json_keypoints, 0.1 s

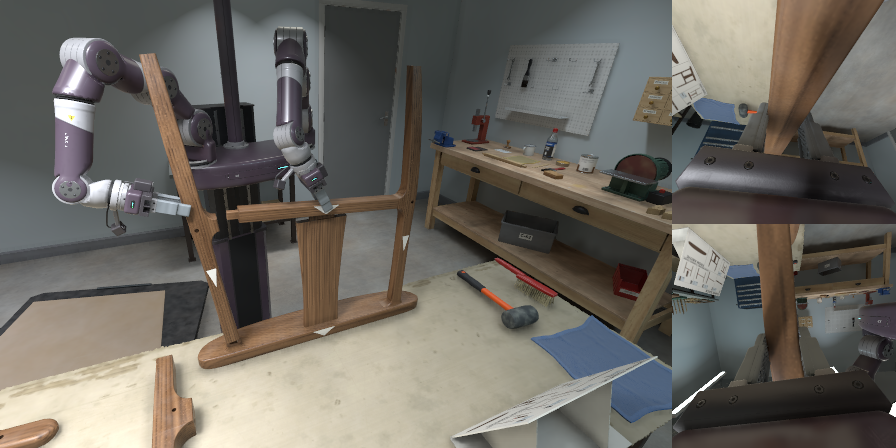R 318 -308 1245, 28 90 -33, -96 26 -9, 39. L 411 50 1201, 10 43 -90, -97 26 1, 40. Base. Camera 1161 -512 1588, -70 57 -43, 62 78 3
{"right": {"points": [284.4, -416.2, 1284.0, 346.1, -315.5, 1247.4, 289.0, -299.9, 1242.3]}, "left": {"points": [398.8, -1.5, 1308.9, 382.5, 57.7, 1201.6, 440.1, 42.4, 1201.0]}, "base": [0.0, 0.0, 0.000]}

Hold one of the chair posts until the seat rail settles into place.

{"right": {"points": [283.9, -416.5, 1285.1, 340.4, -314.2, 1248.3, 293.1, -301.3, 1244.5]}, "left": {"points": [398.1, -2.8, 1308.4, 386.5, 56.0, 1201.5, 434.8, 43.1, 1200.8]}, "base": [-0.1, -0.1, 0.000]}
